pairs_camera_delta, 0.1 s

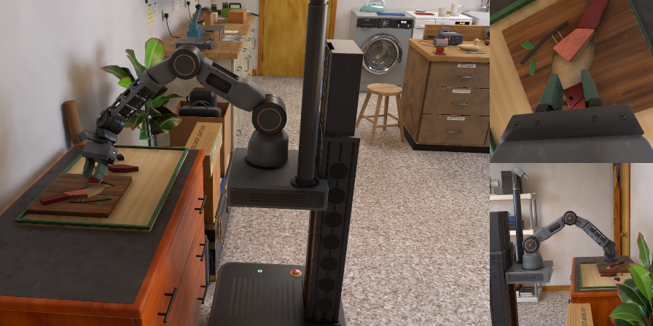R -495 39 1568, -23 93 -28, -95 -15 28, 32. Base. Camera 755, 1 -91 -41

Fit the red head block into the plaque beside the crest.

position x=+0 y=+5 z=+2 grip=-4 | base forward=+0 left=+0 turn_left=+0.0
